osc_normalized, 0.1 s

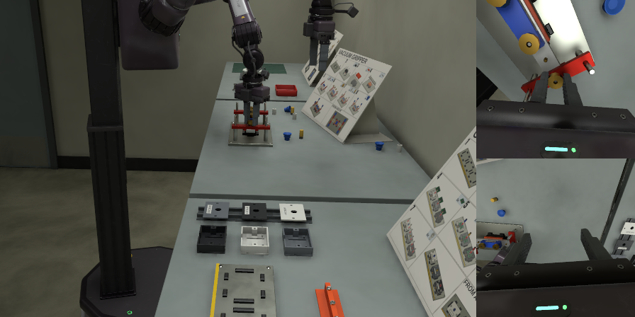R 494 -351 1155, 0 0 -100, -10 -100 0, 79. L 364 -135 929, -1 0 -100, 65 -76 0, 22. Base. Camera -57 -1633 1390, 23 91 -36, 97 -24 2

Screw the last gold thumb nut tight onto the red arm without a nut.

[0.000, 0.000, 0.000, 0.000, 0.000, 0.000, -0.44, 0.001, -0.002, -0.001, -0.002, -0.009, -0.322, 1.00, 0.000, 0.000, 0.000]
